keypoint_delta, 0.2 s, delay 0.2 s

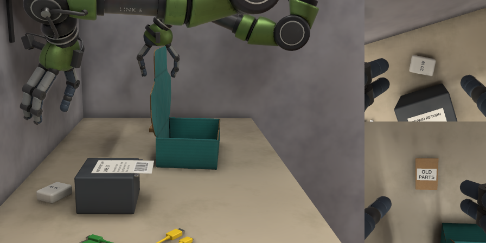R -75 171 1421, 0 99 14, 100 0 2, 76, tips 0 -47 146, 12 46 146, -12 46 147. L -260 177 854, -28 95 11, 37 0 93, 79, tips 0 48 146, 12 -48 147, -12 -47 147. Base. Camera 363, 0 23 97, 100 0 0

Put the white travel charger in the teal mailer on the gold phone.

R500532500495500499504500500t500500500i500500501m500500500 L500532500501500504498500495t500501500i500499500m500500500 B500500500
